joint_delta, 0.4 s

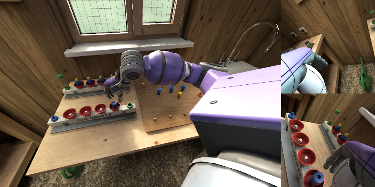R joints 74 63 -48 131 51 -79 48, 465 -196 128, 0 0 -100, 98 20 0, 40, tips 13 19 124, 24 74 125, 5 75 126, -10 40 61. L joints 128 89 -63 121 91 -92 32, 400 361 340, 0 0 -100, -100 0 0, 96, tips 15 12 123, 21 -106 124, 4 -106 125, -13 -107 122. Torso joints 429. Base. Head -44 44. Camera 147 -56 475, 52 -50 -70, -69 -72 0

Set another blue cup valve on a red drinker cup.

R423703547463672716297502t501499500i500501500m501500500r500500505 L500500500499500500500500 B500500500
